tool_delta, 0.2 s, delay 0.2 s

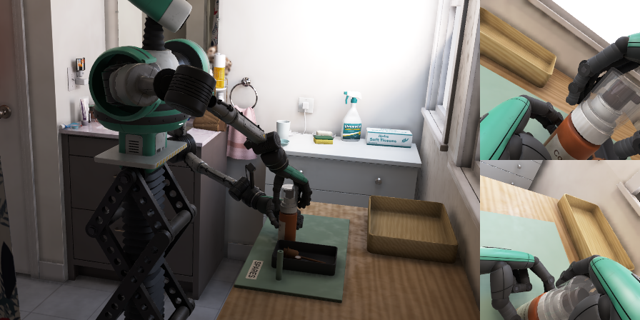R 159 550 1504, -1 100 -1, 83 1 56, 57, tips 15 11 124, 21 83 126, 4 83 126, -12 84 122, -28 85 110. L 162 615 1510, 17 32 -93, -98 1 -18, 45, tips 16 -17 124, 24 -77 126, 7 -77 125, -10 -43 56, -22 -42 51. Base. Camera 1529, 1 27 96, 100 -4 0

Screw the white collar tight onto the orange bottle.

R498502499499499458499t500500500i500500500m500500500r500499500 L500500500500500500485t503457484i498523494m498521494r500500500l501501501 B500500500
